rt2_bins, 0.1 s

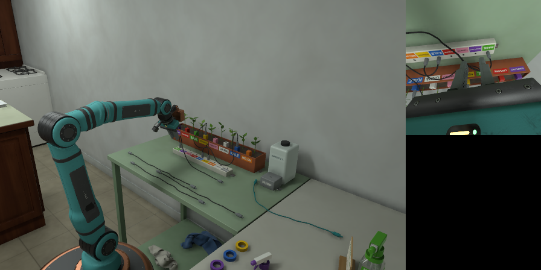R 587 154 147, 43 13 -89, -30 95 0, 24. Base. Camera -296 -1232 816, 57 73 -37, 79 -61 1

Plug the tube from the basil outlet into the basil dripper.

0 131 113 127 122 140 147 200 128 128 128
